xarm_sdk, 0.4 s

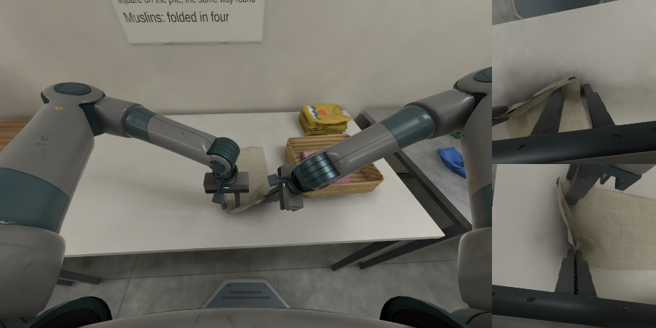R 438 -79 33, 23 34 -91, 97 -2 23, 2. L 422 56 18, 0 0 -100, -2 100 0, 38. Base. Head 0 49. Camera 134 0 575, 66 0 -75, 0 -100 0
right.set_servo_cartesian([437.6, -79.1, 32.9, 165.6, -19.7, 93.8])
right.set_gripper_position(16)
left.set_servo_cartesian([421.9, 55.5, 18.3, -179.9, 0.1, -178.7])
left.set_gripper_position(254)
base.move(0.0, 0.0, 0.0)
head.move(0.0, 48.7)

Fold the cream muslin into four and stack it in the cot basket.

right.set_servo_cartesian([437.6, -79.0, 33.0, 165.6, -19.7, 93.8])
right.set_gripper_position(30)
left.set_servo_cartesian([407.4, 55.1, 14.2, -179.8, 0.0, -178.7])
base.move(0.0, 0.1, 0.0)
head.move(0.0, 48.6)
